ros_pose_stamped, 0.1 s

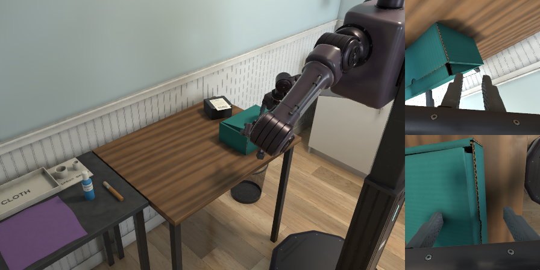R 446 -32 883, 22 0 -98, -98 -1 -22, 90. L 401 181 924, 80 -27 -53, 52 75 41, 28. Base. Camera -375 1131 1720, 62 -56 -55, -67 -74 0
right_pose: {position: {x: 0.4459, y: -0.0316, z: 0.8830}, orientation: {x: -0.706, y: 0.699, z: -0.077, w: 0.078}}
right_gripper: {position: 0.0895}
left_pose: {position: {x: 0.4014, y: 0.1809, z: 0.9238}, orientation: {x: 0.351, y: 0.802, z: 0.045, w: 0.481}}
left_gripper: {position: 0.0277}
base: {forward: 0.0000, left: 0.0000, turn_left: 0.000}

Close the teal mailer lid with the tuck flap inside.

right_pose: {position: {x: 0.4427, y: -0.0317, z: 0.8708}, orientation: {x: -0.709, y: 0.701, z: -0.059, w: 0.060}}
right_gripper: {position: 0.0893}
left_pose: {position: {x: 0.4025, y: 0.1819, z: 0.9264}, orientation: {x: 0.410, y: 0.802, z: 0.053, w: 0.431}}
